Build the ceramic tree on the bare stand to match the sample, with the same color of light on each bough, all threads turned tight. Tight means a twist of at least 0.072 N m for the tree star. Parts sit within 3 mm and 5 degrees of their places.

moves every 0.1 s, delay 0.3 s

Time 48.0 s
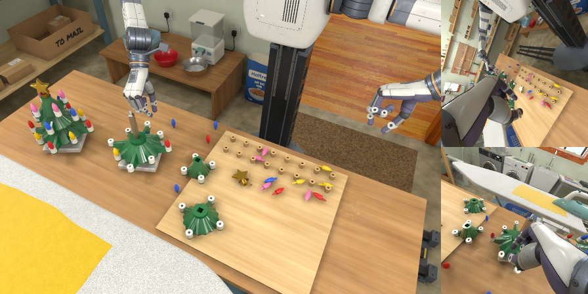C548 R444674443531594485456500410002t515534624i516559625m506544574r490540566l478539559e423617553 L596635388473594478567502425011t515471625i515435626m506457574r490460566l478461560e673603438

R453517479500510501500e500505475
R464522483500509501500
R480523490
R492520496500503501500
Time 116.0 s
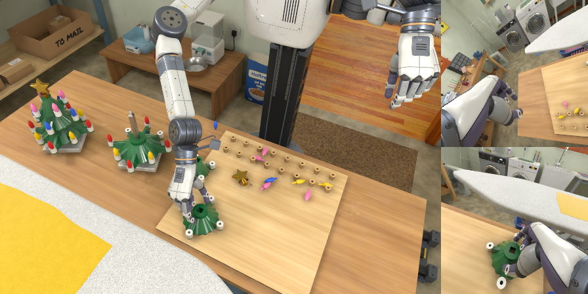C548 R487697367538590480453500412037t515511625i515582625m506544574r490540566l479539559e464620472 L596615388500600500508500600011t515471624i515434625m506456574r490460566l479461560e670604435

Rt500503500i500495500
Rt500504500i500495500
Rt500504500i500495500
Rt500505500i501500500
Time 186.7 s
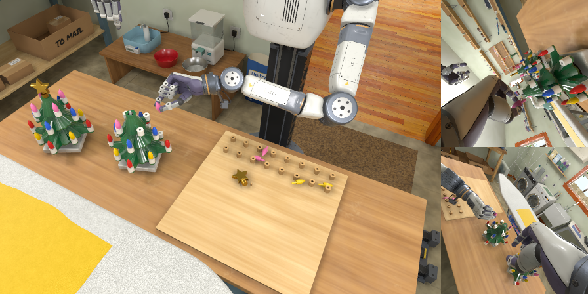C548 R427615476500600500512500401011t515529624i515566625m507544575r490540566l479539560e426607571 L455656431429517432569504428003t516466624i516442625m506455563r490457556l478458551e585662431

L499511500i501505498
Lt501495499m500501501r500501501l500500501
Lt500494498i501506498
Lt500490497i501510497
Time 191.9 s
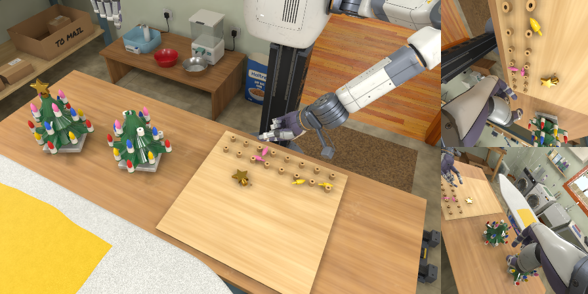C548 R427615476500600500512500401011t515529624i515566625m507544575r490540566l479539560e426607571 L535676414407537505466423445012t515472624i515434625m506456574r490460566l478461560e630583413

L544511480487514489500e525509509
L544512481487514489500e525512509
L543512481486514489500e523514509
R500500500 L542512482486514489500e521514509
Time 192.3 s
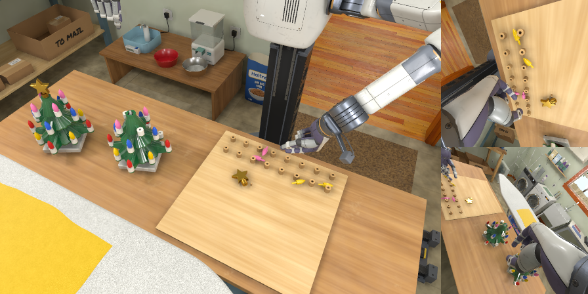C548 R427615476500600500512500401011t515529624i515566625m507544575r490540566l479539560e426607571 L553680407415551514447422466012t515472624i515434625m506456574r490460566l478461560e640585417

L540513483487514489500e520516509
L538514484487513489500e519518509
L535516484487513489500e517519508
L529517487487513489500e511517505
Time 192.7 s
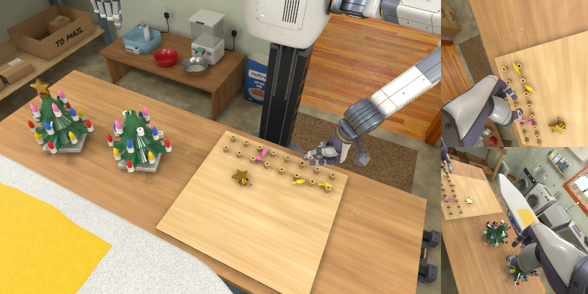C548 R427616476500600500512500401011t515529624i515566625m507544575r490540566l479539560e426607571 L570685400426565519433426491012t515472624i515434625m506456574r490460566l478461560e650590420

L522517490488512490500e507514503
L512517495492508493500e502512500
L505515498496504496500e498509498
L501510499e498506498
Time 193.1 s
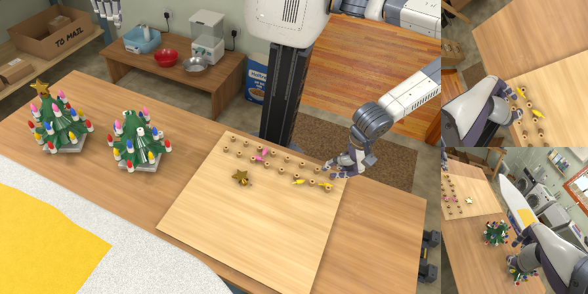C548 R427615476500600500512500401011t515529624i515566625m507544575r490540566l479539560e426607571 L584692395440577519424437515012t515472624i515434625m506456574r490460566l478461560e656597424

Le499502499
hold
hold
hold
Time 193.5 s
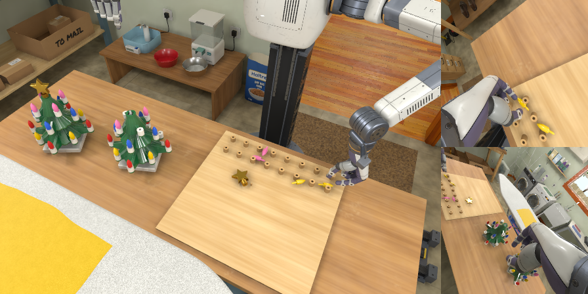C548 R427616476500600500512500401011t515529624i515566625m507544575r490540566l479539560e426608571 L587698393447583518421444525012t515472624i515434625m506456574r490460566l478461560e656601423

L501506501
L501511501499501500500e501507500
L501514501e501511500
L500512501
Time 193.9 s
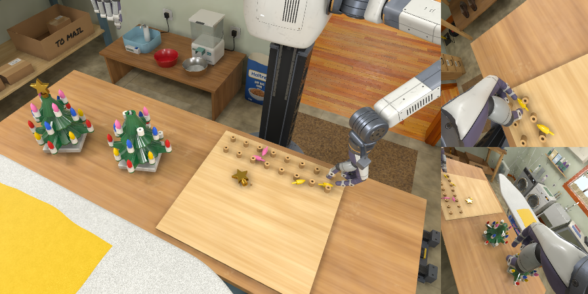C548 R427615476500600500512500401011t515529624i515566625m507544575r490540566l479539560e426607571 L588698393446583518421444525012t515472624i515434625m506456574r490460566l478461560e656601423

L499508502
L498503504e501506500
L497500505e504506502
L497500506e503506501
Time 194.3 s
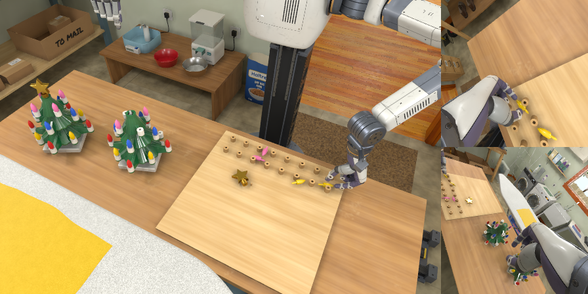C548 R427616476500600500512500401011t515529624i515566625m507544575r490540566l479539560e426608571 L588702394447583518422444526012t515472624i515434625m506456574r490460566l478461560e656604423

L497500506e502504501
L497500505e501505503
L497500505e503507503
L497500506
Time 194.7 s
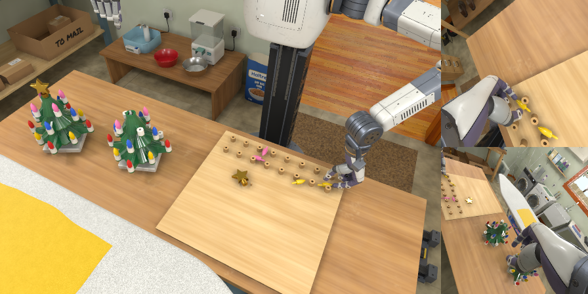C548 R427615476500600500512500401011t515529624i515566625m507544575r490540566l479539560e426607571 L587703395447583517422444526012t515472624i515434625m506456574r490460566l478461560e657606423

L497500506
L497500506
L497500505
L498500504
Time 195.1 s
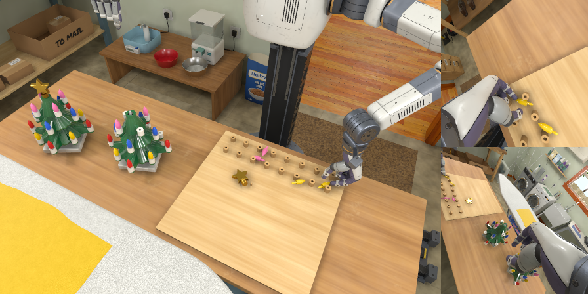C548 R427615476500600500512500401011t515529624i515566625m507544575r490540566l479539560e426607571 L586703397447583517422444526012t515472624i515434625m506456574r490460566l478461560e658608424

hold
L499499501
L500497500
L500494499
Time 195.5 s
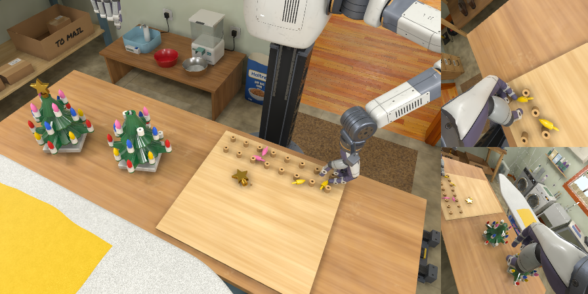C548 R427616476500600500512500401011t515529624i515566625m507544575r490540566l479539560e426607571 L585703399447583517422444526012t515472624i515434625m506456574r490460566l478461560e657608424

L501489499
L500485499
L500489500
L500495500
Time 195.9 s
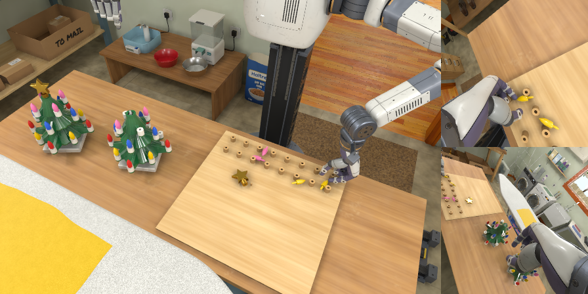C548 R427616476500600500512500401011t515529624i515566625m507544575r490540566l479539560e426607571 L585702400447583517422444526012t515472624i515434625m506456574r490460566l478461560e658608424

hold
hold
L497499497500505500500
L495498495500512500500
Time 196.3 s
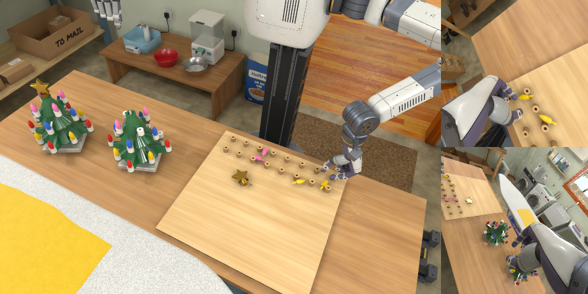C548 R427616476500600500512500401011t515529624i515566625m507544575r490540566l479539560e426607571 L585698399447583517422444526012t515472624i515434625m506456574r490460566l478461560e659607425

L491497492500517500500
L490498491500519500500
L489497490500519500500
L489497490500520500500
L488497490500519500500
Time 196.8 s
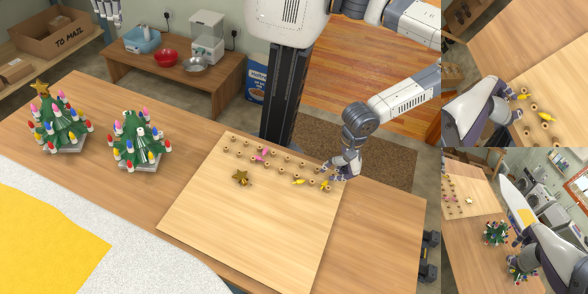C548 R427615476500600500512500401011t515529624i515566625m507544575r490540566l479539560e426607571 L583697398449583524426444536012t515472624i515434625m506456574r490460566l478461560e658607424

L488498490500519500500
L489500490500519500500
L490501491500519500500e487498491
L492504493500516500500e488499493
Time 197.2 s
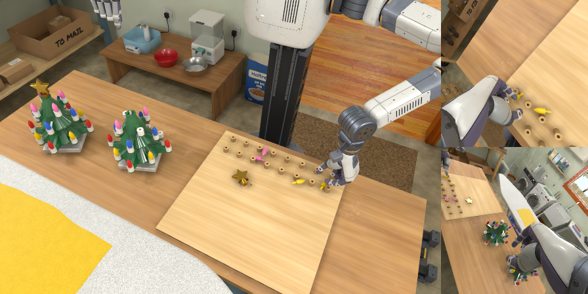C548 R427615476500600500512500401011t515529624i515566625m507544575r490540566l479539560e426607571 L579696395457583537437444554012t515472624i515434625m506456574r490460566l478461560e653606421

L495505496500512500500e490500494
L498505499
L499502500500503500500
hold
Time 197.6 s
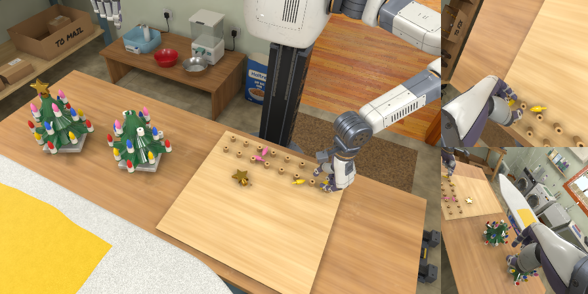C548 R427615476500600500512500401011t515529624i515566625m507544575r490540566l479539560e426607571 L575696392467583546452444568012t515472624i515434625m506456574r490460566l478461560e648606418

hold
L501505500
L502510500
L502514500
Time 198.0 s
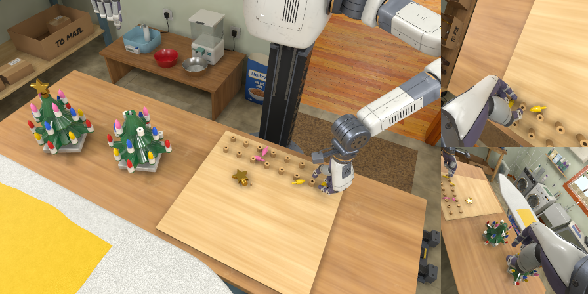C548 R427616476500600500512500401011t515529624i515566625m507544575r490540566l479539560e426607571 L575698391471583548456444570012t515472624i515434625m506456574r490460566l478461560e647606417

L501512500
L501508501
L502503503
L503501504
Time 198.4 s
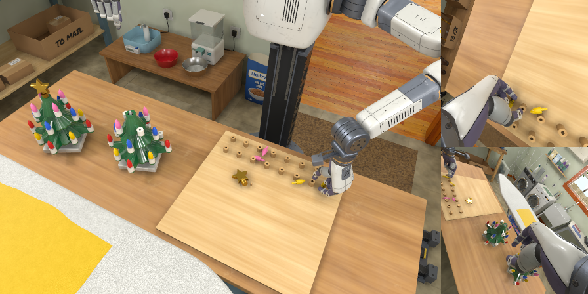C548 R427616476500600500512500401011t515529624i515566625m507544575r490540566l479539560e426607571 L576701391470583548456444570012t515472624i515434625m506456574r490460566l478461560e646607417

L503500504
L503500503
L502500503
hold
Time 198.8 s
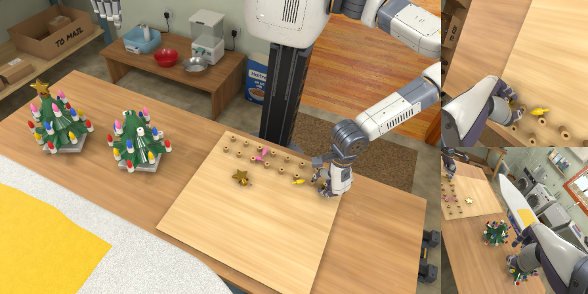C548 R427616476500600500512500401011t515529624i515566625m507544575r490540566l479539560e426607571 L576703392470583548456444570012t515472624i515434625m506456574r490460566l478461560e646608417

L500499501
L500497500
L500493499
L499489499
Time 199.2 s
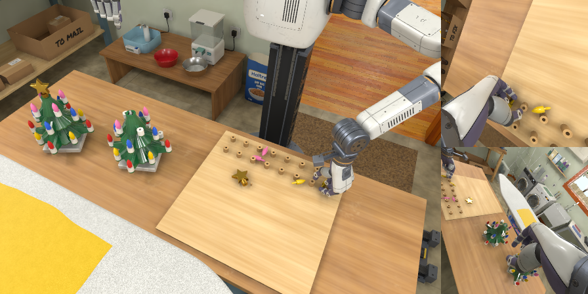C548 R427616476500600500512500401011t515529624i515566625m507544575r490540566l479539560e426607571 L577703393470583548456444570012t515472624i515434625m506456574r490460566l478461560e647608417

L499485499
L499489500
hold
hold
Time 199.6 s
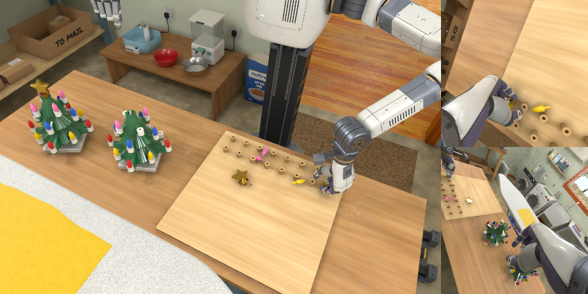C548 R427616476500600500512500401011t515529624i515566625m507544575r490540566l479539560e426607571 L577701393470583548456444570012t515472624i515434625m506456574r490460566l478461560e648607418

L501500500
hold
L502500501497498499500
L503500503492495498500
L505499505487492496500
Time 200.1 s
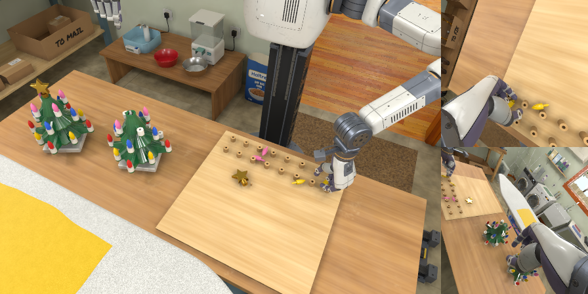C548 R427616476500600500512500401011t515529624i515566625m507544575r490540566l479539560e426607571 L577698393470583548456444570012t515472624i515434625m506456574r490460566l478461560e649607418

L506499507484491495500
L507500508483490495500
L507501508483490495500e500500499
L508501508483490495500e495501497
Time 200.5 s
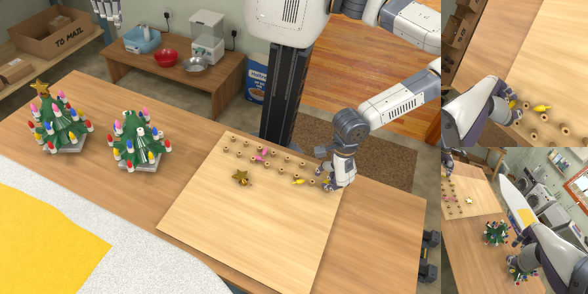C548 R427616476500600500512500401011t515529624i515566625m507544575r490540566l479539560e426607571 L578698394470587539451451572012t515472624i515434625m506456574r490460566l478461560e650606419

L507501507482490494500
L507502508482490494500
L506504508483490494500
L505505507485491495500
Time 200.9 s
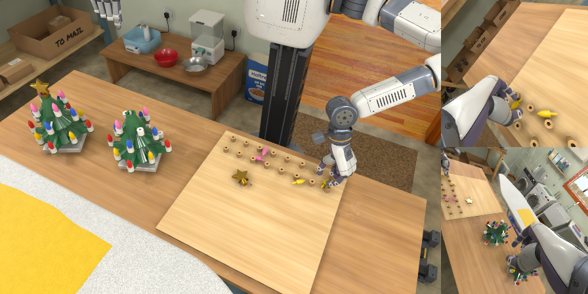C548 R427616476500600500512500401011t515529624i515566625m507544575r490540566l479539560e426607571 L581698396473595514439472574012t515472624i515434625m506456574r490460566l478461560e651606419

L503507504487492496500
L501506502491495498500
hold
hold
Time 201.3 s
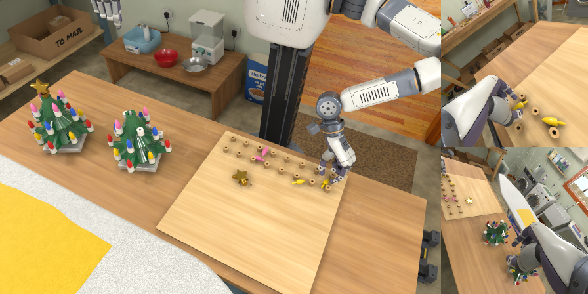C548 R427615476500600500512500401011t515529624i515566625m507544575r490540566l479539560e426607571 L584699398480597489428493569012t515472624i515434625m506456574r490460566l478461560e645609416

hold
L501506500
L501511500500499499500
L501514501
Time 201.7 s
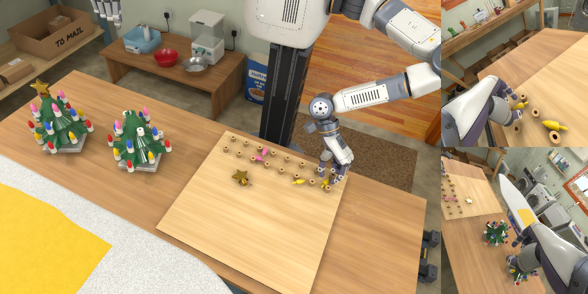C548 R427615476500600500512500401011t515529624i515566625m507544575r490540566l479539560e426607571 L584701398483597480425500566012t515472624i515434625m506456574r490460566l478461560e642612415

L500512501
L500508500
hold
hold
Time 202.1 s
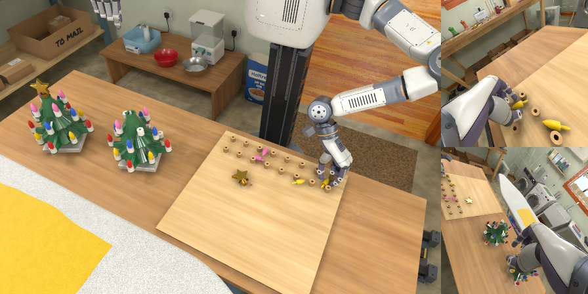C548 R427616476500600500512500401011t515529624i515566625m507544575r490540566l479539560e426607571 L584705398484597480425501566012t515472624i515434625m506456574r490460566l478461560e641614414

hold
hold
Lt500497500i500504500
L500502499
Lt500496500i500504500
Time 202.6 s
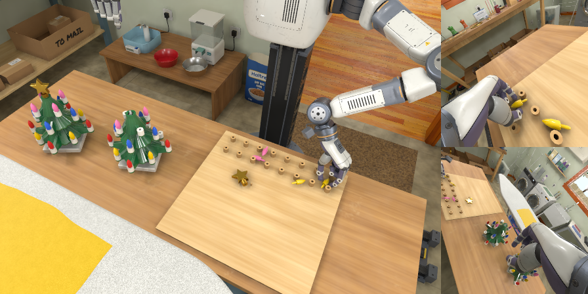C548 R427616476500600500512500401011t515529624i515566625m507544575r490540566l479539560e426607571 L584706398483597480425500566012t515472624i515434625m506456574r490460566l478461560e640615414

Lt500496500i500504500
Lt500496500
Lt500497499i500503499
Lt501484495i502514495m500500498r500500498l501500498
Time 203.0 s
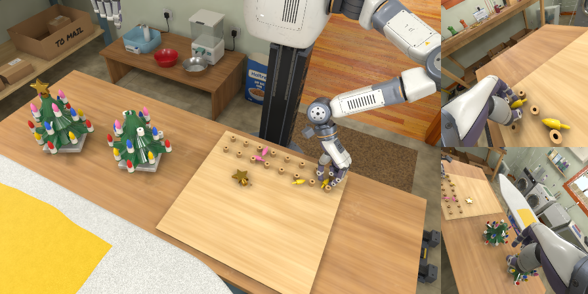C548 R427616476500600500512500401011t515529624i515566625m507544575r490540566l479539560e426607571 L584706398483597480425500566009t515471624i516438625m506456574r490460566l478461560e640614414

L501503499t502474490i504523490m500500497r500500497
Lt503470488i505527487m500500497l501500497
Lt504470487i505527486m500500497r500500497
Lt504472488i502526487m500500497r500500497l501499497
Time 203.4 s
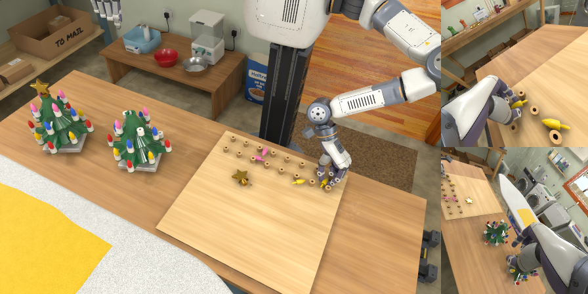C548 R427616476500600500512500401011t515529624i515566625m507544575r490540566l479539560e426607571 L584706398483597481425500566003t515467624i516443624m506456573r490460565l479461559e640615414

Lt504475490i503523489m500500497
L501496500501500500500t504478491i504520491m500500497r500500497l500500498
L501486500t503482493i502516493m500500497l500500498
L499478500504500502500t503487496i502511496m500500497r500499497l500500498
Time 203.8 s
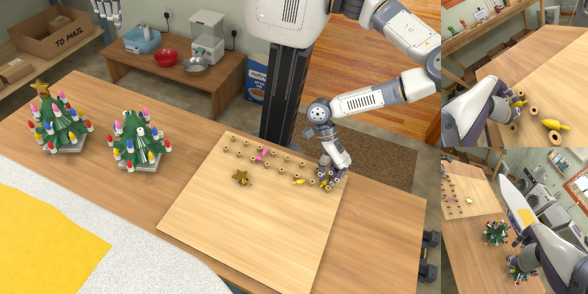C548 R427616476500600500512500401011t515529624i515566625m507544575r490540566l479539560e426607571 L584706398483597480425500566001t515466623i517443624m506456569r490460561l479460555e640615414

L496478500509501505500t502494499i501504499m500500497l500499498
L491480501513501509500t501497499i500502499
L485482503516500511500t501497499r500498500l500499499
L480483504517500512500i500503499m500500501l500499501
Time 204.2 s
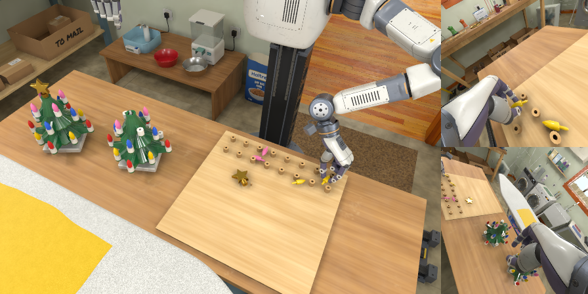C548 R427616476500600500512500401011t515529624i515566625m507544575r490540566l479539560e426607571 L584700398482597484425497566002t515466624i516443625m506456566r490460558l479460553e642612415

L477484505518499513500t501495499i501506499e506489503
L480487504514499511500t501491498i502509497l501500500
L488492503508499506500t501490497i502511496m500499499r499500499l500500499
Lt501492498i501508497m500499498
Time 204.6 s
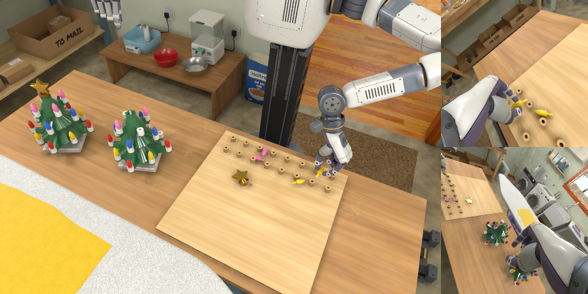C548 R427615476500600500512500401011t515529624i515566625m507544575r490540566l479539560e426607571 L577694400468595504427473563004t516467624i516441625m507456565r490458558l478459553e648608418

Lt500493498i500507498r500499498l500499499
Li500506498
L499500500501500501500t500494498i501506498
L490496502507499505500t501495499i501506498
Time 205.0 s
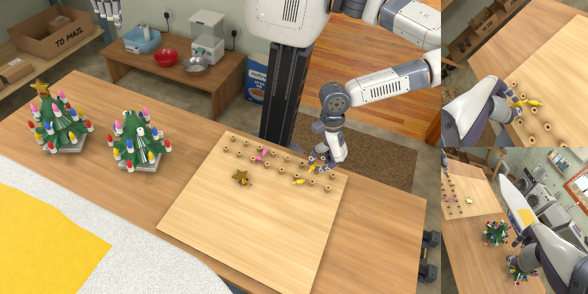C548 R427616476500600500512500401011t515529624i515566625m507544575r490540566l479539560e426606571 L573691401461591513429461559003t516467624i516442625m507455564r490458557l478459552e649605418

L480491505513498509500i501505498
L473488506516498512500r499501501
L472488508517497513500i501505498
L472489508517496513500t500494498l500501500
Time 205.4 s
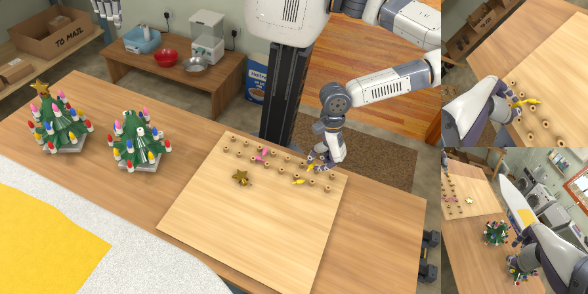C548 R427615476500600500512500401011t515529624i515566625m507544575r490540566l479539560e426606571 L571690402457589517430456556004t516467624i516442625m507455563r490457556l478458551e649605418

L471490508517496512500
L470491508517496512500t500493498i500506498r500499499
L470491508517495513500t501491497i501509497
L471492509517494513500l501499500
